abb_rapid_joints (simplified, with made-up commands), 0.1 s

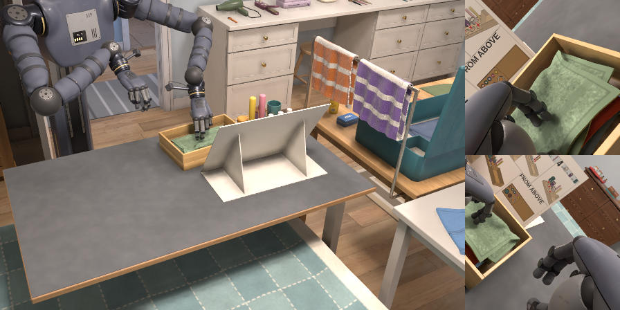R joints 57 15 -82 126 16 -110 82, 412 21 191, 14 -3 -99, 99 10 13, 24, tips 15 28 124, 23 67 125, 6 67 125, -10 40 66, -21 40 59. L joints 55 55 -83 104 40 -39 37, 528 195 59, 5 -1 -100, -87 49 -5, 36, tips 15 -20 125, 24 -71 126, 7 -72 125, -10 -40 66, -21 -39 60. Torso joints 762. Base. Camera 1758 -909 1004, -58 62 -53, 71 70 3
T_ROB_R: MoveAbsJ [57.0,15.0,-81.8,126.2,15.7,-110.3,82.1], v10, fine, tool0;
T_ROB_R: g_MoveTo 24.2;
T_ROB_R: Set_thumb [15.0,28.1,123.8];
T_ROB_R: Set_index [23.4,67.5,125.0];
T_ROB_R: Set_middle [6.0,67.2,124.6];
T_ROB_R: Set_ring [-9.9,40.4,65.9];
T_ROB_R: Set_little [-20.9,39.5,59.3];
T_ROB_L: MoveAbsJ [54.5,54.7,-83.2,104.5,39.7,-39.2,36.7], v10, fine, tool0;
T_ROB_L: g_MoveTo 36.3;
T_ROB_L: Set_thumb [14.9,-20.1,124.5];
T_ROB_L: Set_index [23.9,-71.1,125.6];
T_ROB_L: Set_middle [6.5,-71.6,124.8];
T_ROB_L: Set_ring [-9.8,-40.4,66.1];
T_ROB_L: Set_little [-21.3,-39.3,59.5];
Set_torso [761.9];
Set_base [0.0,0.0,0.0];

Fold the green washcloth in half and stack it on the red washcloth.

T_ROB_R: MoveAbsJ [57.2,14.1,-81.4,121.9,15.1,-107.9,81.9], v200, fine, tool0;
T_ROB_R: g_MoveTo 11.3;
T_ROB_R: Set_thumb [16.0,40.1,120.8];
T_ROB_R: Set_index [22.4,61.5,124.0];
T_ROB_R: Set_middle [6.0,61.1,122.6];
T_ROB_R: Set_ring [-9.9,40.4,62.9];
T_ROB_R: Set_little [-20.9,39.5,56.4];
T_ROB_L: MoveAbsJ [57.5,56.2,-84.3,106.7,42.0,-40.5,36.6], v150, fine, tool0;
T_ROB_L: g_MoveTo 50.4;
T_ROB_L: Set_thumb [14.9,-16.1,123.5];
T_ROB_L: Set_index [22.9,-79.1,124.6];
T_ROB_L: Set_middle [6.5,-77.7,124.8];
T_ROB_L: Set_ring [-9.9,-40.8,65.6];
T_ROB_L: Set_little [-20.9,-39.5,58.7];
Set_torso [761.0];
